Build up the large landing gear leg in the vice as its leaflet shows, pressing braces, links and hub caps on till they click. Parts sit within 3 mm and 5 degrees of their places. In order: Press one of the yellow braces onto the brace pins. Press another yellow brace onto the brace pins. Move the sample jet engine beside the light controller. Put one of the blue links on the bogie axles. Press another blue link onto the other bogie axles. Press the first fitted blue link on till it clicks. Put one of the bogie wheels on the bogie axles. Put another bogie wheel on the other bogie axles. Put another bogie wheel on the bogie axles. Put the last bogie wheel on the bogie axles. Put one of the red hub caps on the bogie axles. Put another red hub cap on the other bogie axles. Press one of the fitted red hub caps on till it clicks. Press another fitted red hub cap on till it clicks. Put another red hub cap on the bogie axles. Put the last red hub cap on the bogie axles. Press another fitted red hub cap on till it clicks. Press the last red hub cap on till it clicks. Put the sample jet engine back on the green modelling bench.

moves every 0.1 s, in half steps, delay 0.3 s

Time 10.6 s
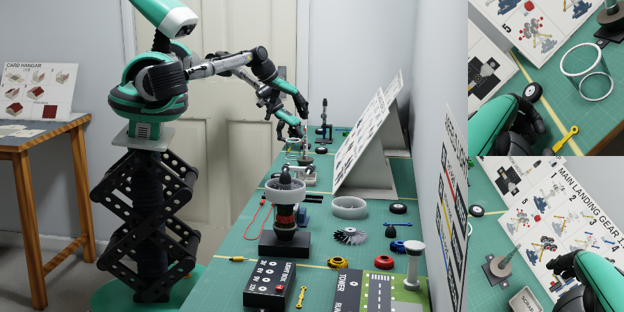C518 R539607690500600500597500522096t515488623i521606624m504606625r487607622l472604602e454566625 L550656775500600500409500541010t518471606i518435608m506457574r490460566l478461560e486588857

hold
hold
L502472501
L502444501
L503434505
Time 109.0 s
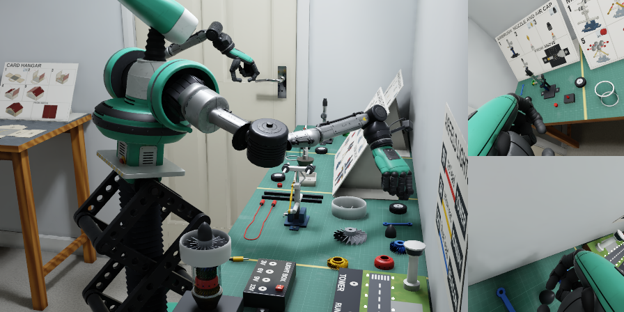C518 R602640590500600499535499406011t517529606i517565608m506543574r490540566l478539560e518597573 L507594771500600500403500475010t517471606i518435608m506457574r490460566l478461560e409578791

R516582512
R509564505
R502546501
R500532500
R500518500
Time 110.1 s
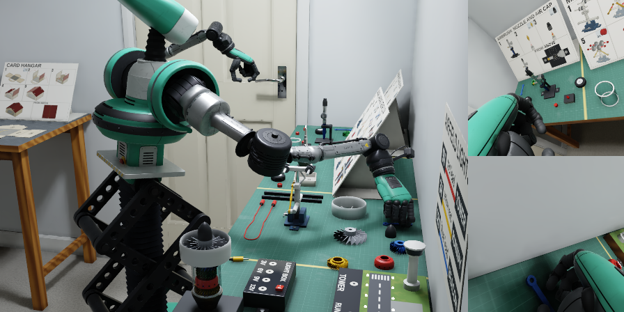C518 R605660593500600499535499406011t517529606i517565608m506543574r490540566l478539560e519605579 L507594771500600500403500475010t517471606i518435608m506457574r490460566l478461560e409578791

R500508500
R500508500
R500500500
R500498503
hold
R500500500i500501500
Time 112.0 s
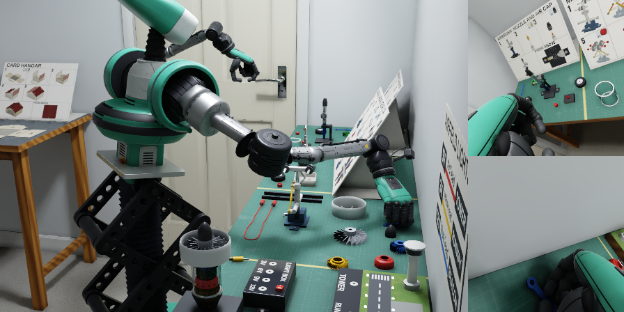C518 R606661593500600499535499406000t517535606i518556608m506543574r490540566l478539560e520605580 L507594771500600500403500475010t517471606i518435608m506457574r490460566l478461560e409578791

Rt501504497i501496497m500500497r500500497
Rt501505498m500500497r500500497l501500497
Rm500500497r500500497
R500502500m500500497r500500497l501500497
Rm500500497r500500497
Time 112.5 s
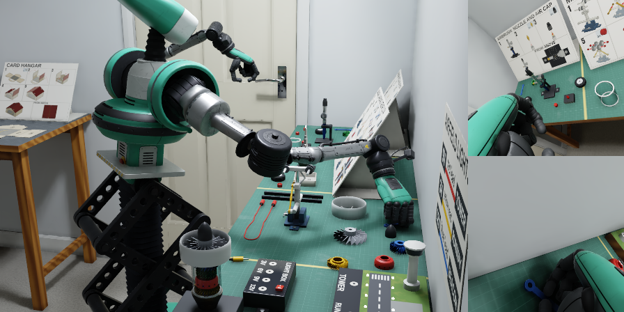C518 R606661593500600499535499406000t517535606i519555607m506543572r490540564l479539558e520605580 L507594771500600500403500475010t517471606i518435608m506457574r490460566l478461560e409578791

hold
Rm500500497r500500497l500500498
hold
R500504500m500500497l500501498
Rm500500497r499501498
hold
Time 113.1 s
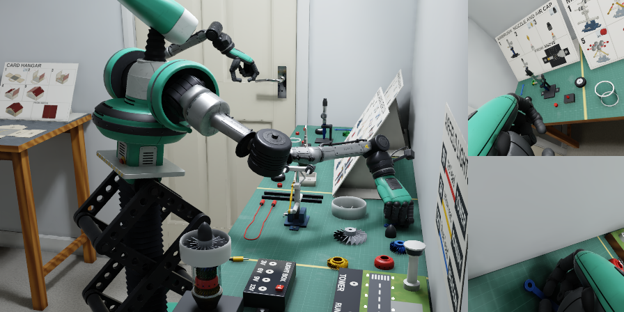C518 R606661593500600499535499406000t517535606i519555607m506544567r490540560l479539554e520605580 L507594771500600500403500475010t517471606i518435608m506457574r490460566l478461560e409578791

hold
R500458500m500502499r500502499l500501499 L500502500
R500410500 L500504500
R500384500 L498506499
R500386500 L498506499
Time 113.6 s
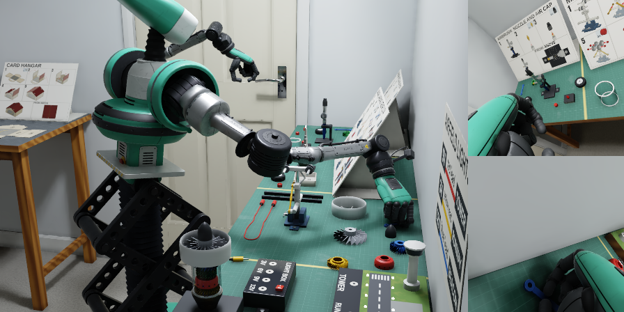C518 R606661593500600499535499406000t517535606i519555607m506544563r490541557l479540552e520605580 L507594771500600500403500475010t517471606i518435608m506457574r490460566l478461560e409578791

R500388500 L498506499
R502390501 L500506500
R502390501 L500506500
R500390500e517468511 L500504500
R497396508500494500500e513454503 L498504499
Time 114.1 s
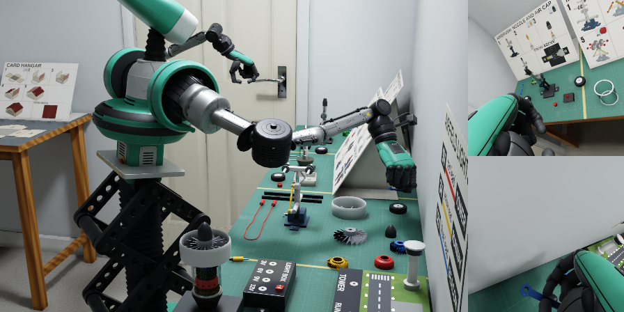C518 R606634593500600499535499406000t518536606i519555607m506546562r490542556l478541551e521598577 L507596771500600500403500475010t517471606i518435608m506457574r490460566l478461560e408579791

R493404515500490500500e506434492 L498506499
R483424528500480500500e498438483 L497506500
R473444540502470501500e492466484 L499506502
R469466552502464501500e486486482 L500506500
R470482555502462501500 L500504500
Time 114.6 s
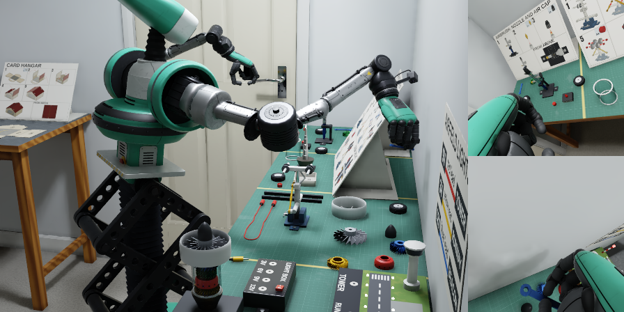C518 R605606595500600499539499408000t518536606i519555607m506546562r490542556l478541551e525586578 L507597771500600500403500475010t517471606i518435608m506457574r490460566l478461560e408579791

R470494555502462501500 L498506499
R470498555502462501500 L498504499
R470498555500462500500 L500506500
R470498555502462501500 L500506500
R470498555502462501500 L498506499
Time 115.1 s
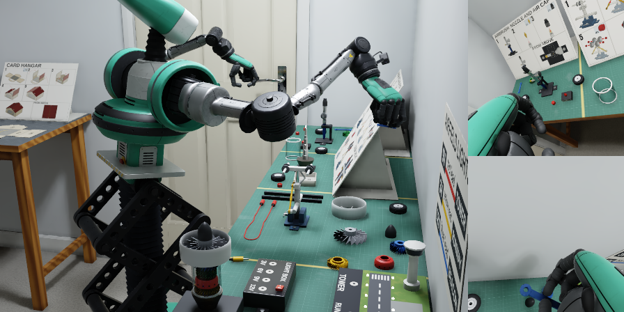C518 R597597608500600499566500425000t518536606i519555607m506546562r490542556l478541551e522581574 L506599771500600500403500475010t517471606i518435608m506457574r490460566l478461560e407579791

R470500555503462500500 L498506499
R470500555503462500500 L498506499
R469498552502462501500 L498506499
R469498552502462501500 L500506500
R470500555502462501500 L500506500
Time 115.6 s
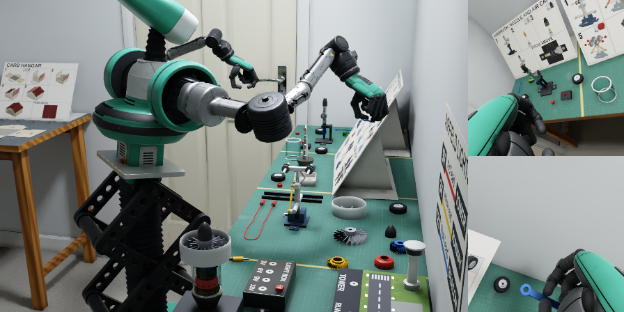C518 R589597623500600499588499452000t518536606i519555607m506546562r490542556l478541551e519581571 L506601771500600500403500475010t517471606i518435608m506457574r490460566l478461560e406580791

R470500555502462501500 L500504500
R470498555500462500500 L498504499
R470498555500462500500 L498506499
R470500555502460501500 L500506500
R470500555502462501500 L499504502
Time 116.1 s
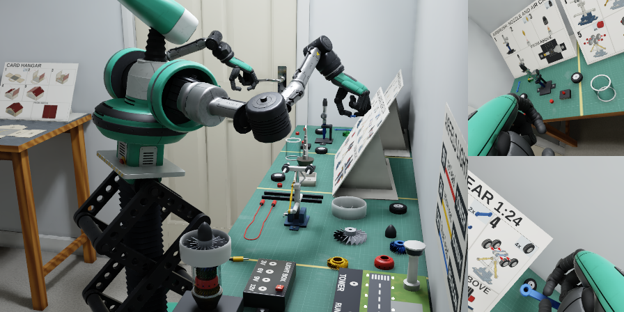C518 R581597637500600500599500486000t518536606i519555607m506546562r490542556l478541551e519581570 L506602771500600500403500475010t517471606i518435608m506457574r490460566l478461560e406580791

R468500554503462500500 L499504502
R468498554503462500500 L500506500
R471498553502462501500e512498514 L498506499
R470500555502462501500e513502516 L498506499
R470500555502462501500 L500506500
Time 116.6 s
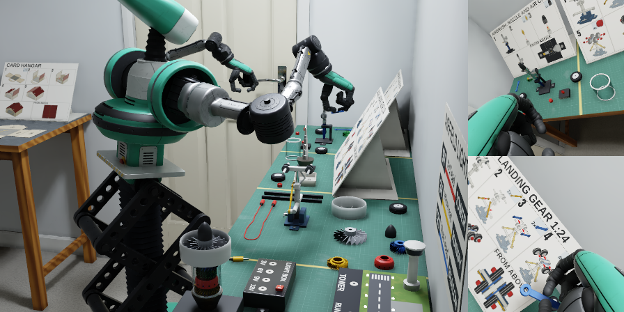C518 R573597652500600500598500522000t518536606i519555607m506546562r490542556l478541551e521582573 L506604771500600500403500475010t517471606i518435608m506457574r490460566l478461560e405580791

R470504555500462500500 L500506500
R471508553501462498500 L500504500
R473532545502468501500 L498506499
R478558534502476501500 L498506499
R487552520502486501500
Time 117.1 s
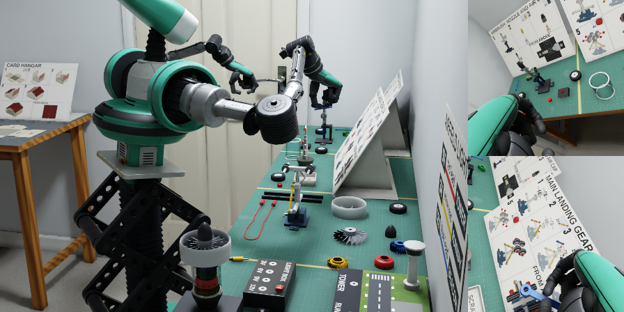C518 R564597667500600500584500555000t518536606i519555607m506546562r490542556l478541551e525584578 L506606771500600500403500475010t517471606i518435608m506457574r490460566l478461560e405581791

hold
R500502500
R500500500501500498500
R500500500
R500498500500500500500
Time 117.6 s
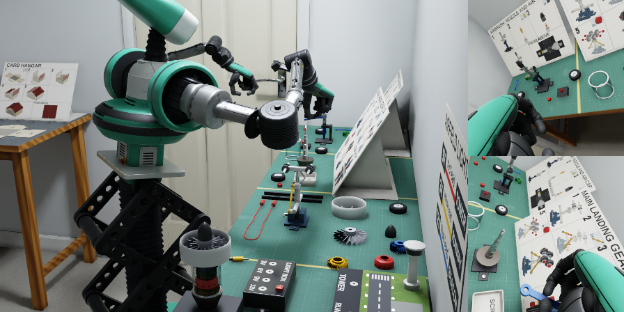C518 R560607675499600500572500570000t518536606i519555607m506546562r490542556l478541551e525587579 L506607771500600500403500475010t517471606i518435608m506457574r490460566l478461560e404581791

B501502496
B503508487
R500500500 B507515476
B510522465
B513529454
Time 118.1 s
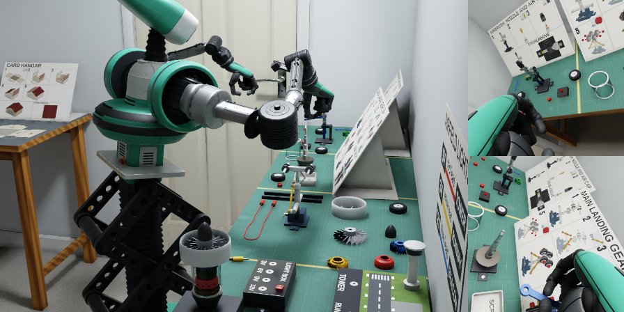C518 R560607674500600500572500570000t518536606i519555607m506546562r490542556l478541551e525587579 L506607770500600500403500475010t517471606i518435608m506457574r490460566l478461560e405581791

B516535445
B519539437
B521543430
B523546425
B524548422
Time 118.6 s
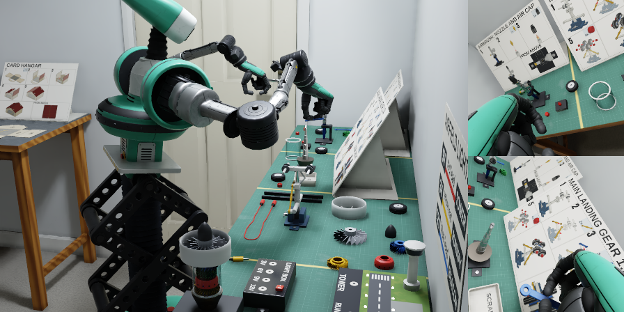C518 R559607670500600500581500558000t518536606i519555607m506546562r490542556l478541551e511587580 L520607772500600500401500490010t517471606i518435608m506457574r490460566l478461560e422581808

B525548421
B524548422
B523546425
B521543429
B520540435
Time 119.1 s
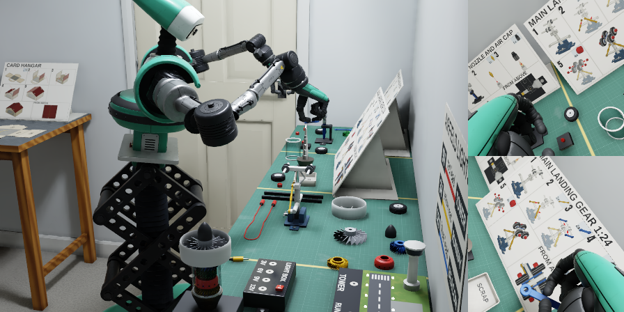C518 R556607661500600500594500534000t518536606i519555607m506546562r490542556l478541551e485587588 L547607771500600500402500517010t517471606i518435608m506457574r490460566l478461560e463581831

B517536443
B514530452
B511523462
B508516473
B504509485
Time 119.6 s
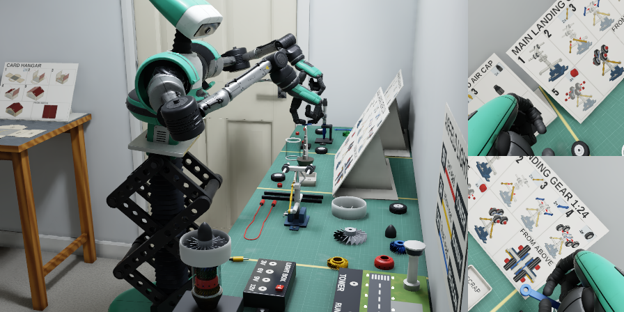C518 R552607654500600500600500509000t518536606i519555608m506546562r490542556l478541551e464587601 L570607763500600500409500542010t517471606i518435608m506457574r490460566l478461560e504581842

hold
hold
hold
hold
hold
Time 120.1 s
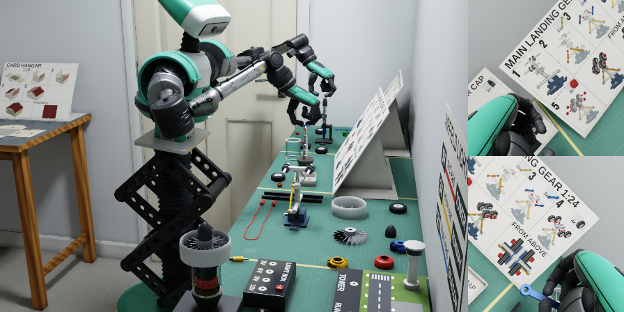C518 R550607652500600500600500500000t518536606i519555608m506546562r490542556l478541551e458587607 L578607758500600500413500549010t517471606i518435608m506457574r490460566l478461560e519581843

L512500533500484500500
L525500565500470500500
L528498581500464500500
L528500581500464500500
L529500579500462500500
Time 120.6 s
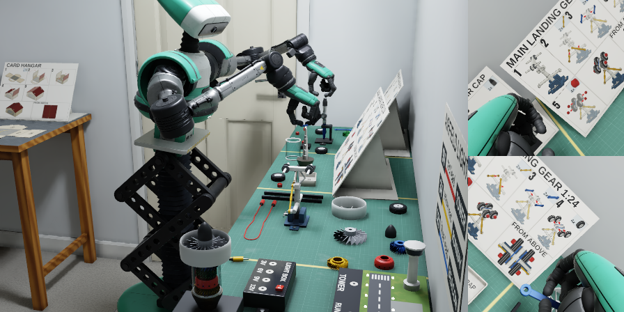C518 R550607651500600500600500500000t518536606i519555608m506546562r490542556l478541551e458587607 L579607760500600500411500545010t517471606i518435608m506457574r490460566l478461560e518581844

L531500578500462500500
L531500578500464500500
L529500579502464501500
L528504581502464501500
L529510579501464498500
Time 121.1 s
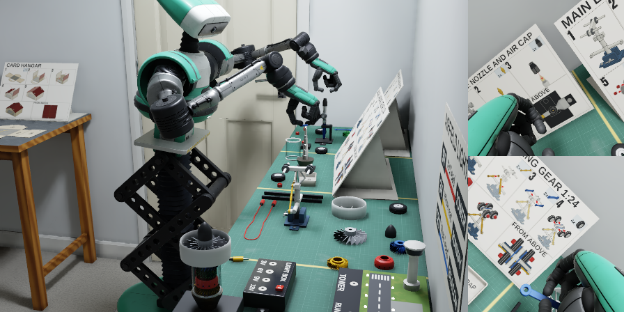C518 R550607652500600500600500500000t518536606i519555608m506546562r490542556l478541551e458587607 L586607782500600499401500513010t517471606i518435608m506457574r490460566l478461560e509579850

L531518578501462498500
L529524579500462500500
L529534579500464500500
L529544579500464500500
L529552579500464500500
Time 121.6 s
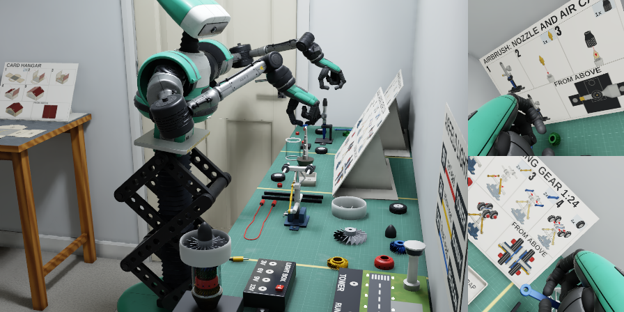C518 R550607652500600500600500500000t518536606i519555608m506546562r490542556l478541551e458587607 L594609803500600500402500479010t517471606i518435608m506457574r490460566l478461560e506578852

L531554578501464498500
L529556576501464498500
L529558576500462500500
L531556578500462500500
L531556578503464500500e524512486
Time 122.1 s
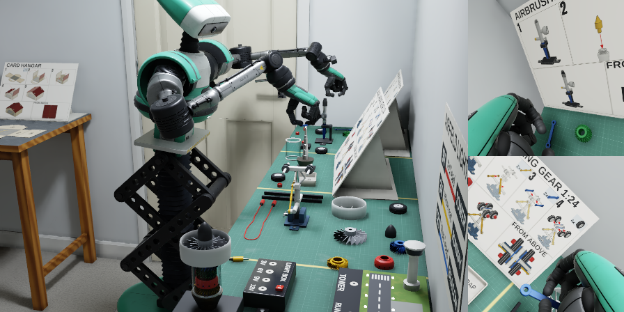C518 R550607652500600500600500500000t518536606i519555608m506546562r490542556l478541551e458587607 L602621825500600499415500447010t517471606i518435608m506457574r490460566l478461560e505580852

L529556579503464500500
L529550573501466498500
L517534544500478500500
hold
L500498500
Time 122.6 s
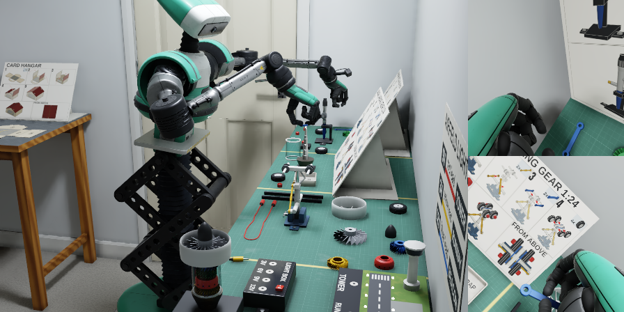C518 R550607652500600500600500500000t518536606i519555608m506546562r490542556l478541551e458587607 L610636846500600500438500421010t517471606i518435608m506457574r490460566l478461560e512584848

L498498499
hold
hold
L501500498
L502498497
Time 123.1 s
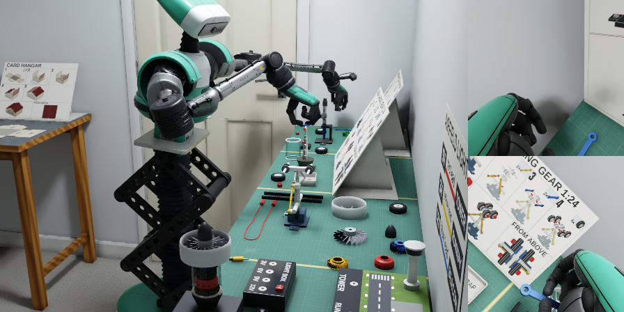C518 R550607651500600500600500500000t518536606i519555608m506546562r490542556l478541551e458587607 L612641852500600500446500416010t517471606i518435608m506457574r490460566l478461560e514586846

hold
hold
hold
L510538490
L518576481
L515584481
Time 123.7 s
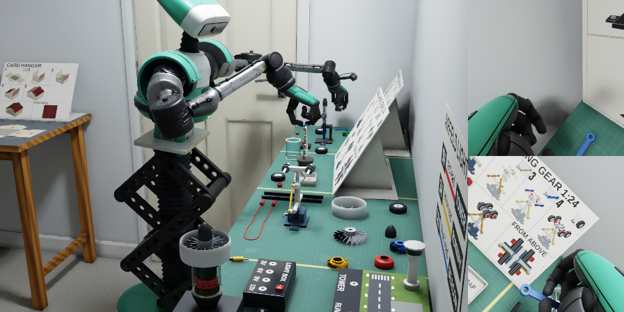C518 R550607651500600500600500500000t518536606i519555608m506546562r490542556l478541551e458587607 L613641851500600500446500416010t517471606i518435608m506457574r490460566l478461560e515586846

L509566489
L502548497
L497534500
L498518499
hold
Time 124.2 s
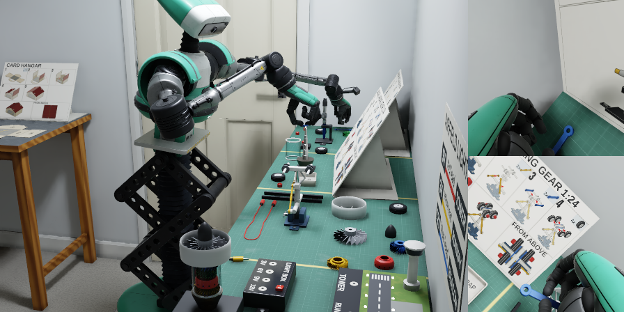C518 R550607652500600500600500500000t518536606i519555608m506546562r490542556l478541551e458587607 L616656848500600500446500416010t517471606i518435608m506457574r490460566l478461560e519591842

hold
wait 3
L499498502
hold
hold
hold
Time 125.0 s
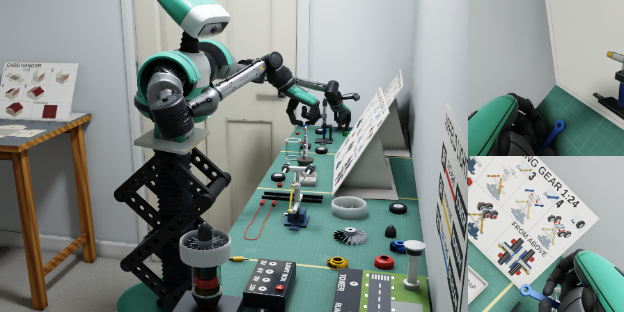C518 R550607652500600500600500500000t518536606i519555608m506546562r490542556l478541551e458587607 L616661848500600500446500416010t517471606i518435608m506457574r490460566l478461560e520593841

L497500500
L497504500
L498508499
L500510500
L500508500
L500498500
Li499499501
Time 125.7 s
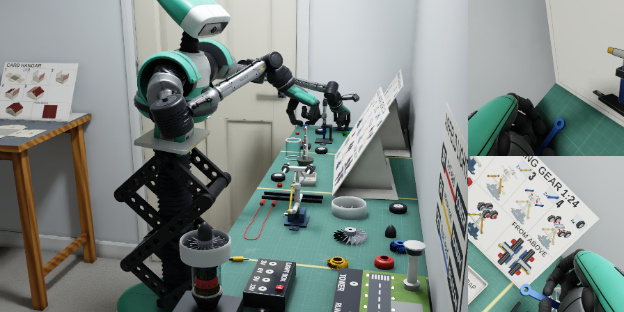C518 R550607652500600500600500500000t518536606i519555608m506546562r490542556l478541551e458587607 L615662848500600500446500416010t517471606i518435608m506457574r490460566l478461560e519593841

Rt502505498i500496499r500501499l500501500
L500500500
hold
hold
Ri501495497 Lt500498500i500503500
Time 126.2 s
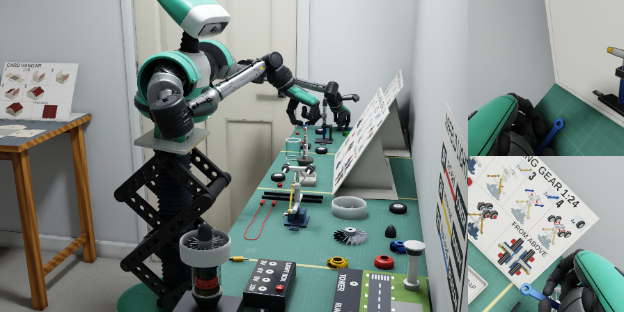C518 R550607652500600500600500500000t518536606i519555608m506546562r490543556l478542551e458587607 L615662848500600500446500416010t517471606i518435608m506457574r490460566l478461560e519593841

Lt500495500i500505500
hold
Li501505500
Li501505500
Lt500499500i500505500
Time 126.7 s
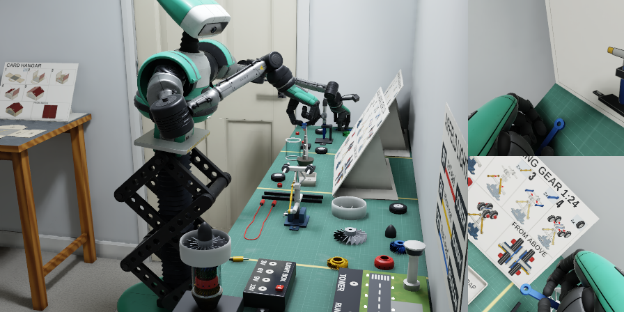C518 R550607652500600500600500500000t519536606i519555608m506546562r490543556l478542551e458587607 L615662848500600500446500416005t517468606i518438608m506457574r490460566l478461560e519593841

Lt500498500i500505500
Lt500497500i500505500
Li501505499
Lt501500499i501502498m500499500
Lt501497498i501504497m500500498r500499498l501499498
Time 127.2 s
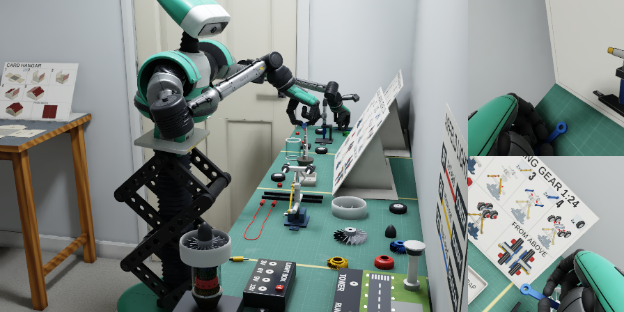C518 R550607652500600500600500500000t519536606i519555608m506546562r490543556l478542551e458587607 L615662848500600500446500416000t517465606i518444608m506457574r490460566l478461560e519593841

Lm501500497r500500497l501499497
L500502500t500495498i500504498m500500497
Rt499505498 Lm500500497r500500497l501500498
Lt501495498m500500497r500500497l501500498
Lm500500497l500500498
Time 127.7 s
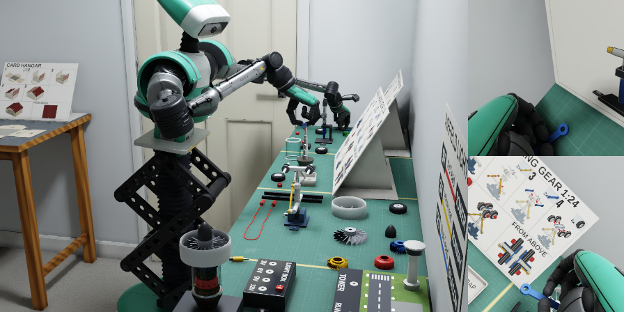C518 R550607651500600500600500500000t519536606i519555608m506546562r490543556l478542551e458587607 L615662848500600500446500416000t517465606i519445607m506457572r490460564l479460557e519593841

Ri501495497 Lm500500497r500500497l500500498
hold
Lm500500497r500499497l500499498
hold
hold
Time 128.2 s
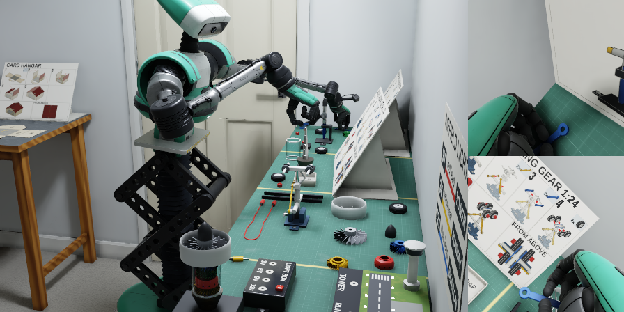C518 R550607651500600500600500500000t517536607i519555608m506546562r490543556l478542551e458587607 L615662848500600500446500416000t517465606i519445608m506457567r490460560l479460554e519593841

R500496500 L500458500m500499498r500499499l500499498
R500492500 L500414497500502500500
R500490500 L494394485500508500500
R498490499 L483400469500514500500m500499499r500499499
R500490500 L477412451500524500500
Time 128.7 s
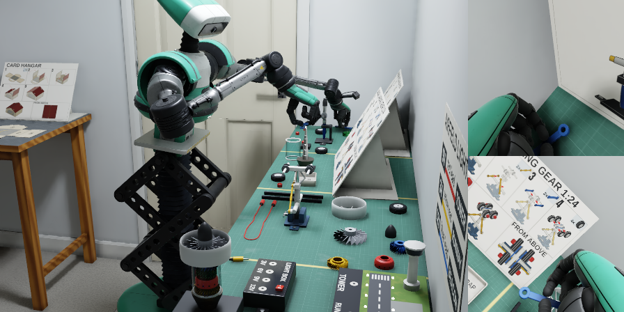C518 R550607652500600500600500500000t517536607i519555608m506546562r490543556l478542551e458587607 L616656848500600500446500416000t517465606i519445608m506456564r490459557l478459551e519593841

R500490500 L473422438500530500500
R500490500 L472424432500534500500
R500490500 L472424429500534500500
R500492500 L472426429499534502500
R500492500 L470426428499534502500
